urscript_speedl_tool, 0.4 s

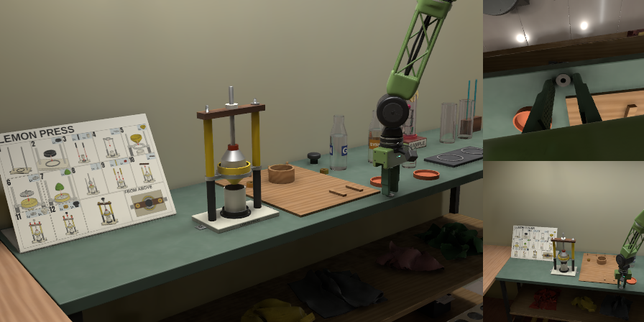R 409 528 1590, 0 100 0, -73 0 -68, 31. Base. Camera 536, -1 25 97, 100 3 0

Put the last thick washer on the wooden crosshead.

speedl(in_tool([0.000, 0.000, 0.019, 0.00, 0.00, 0.00]), a=5)
rq_move(179)
set_base([0.000, 0.000, 0.000])
